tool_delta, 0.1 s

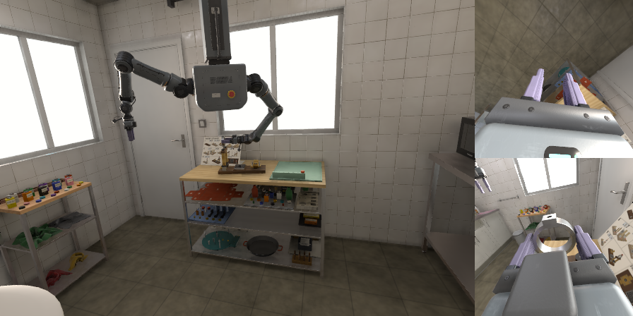R -144 369 2061, -99 0 12, 12 0 99, 78. L -752 240 1653, 0 100 0, -21 0 98, 40. Base. Camera 655, -2 25 97, 100 7 0

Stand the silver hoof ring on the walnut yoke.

R495500500500500501490 L500500500 B500500500
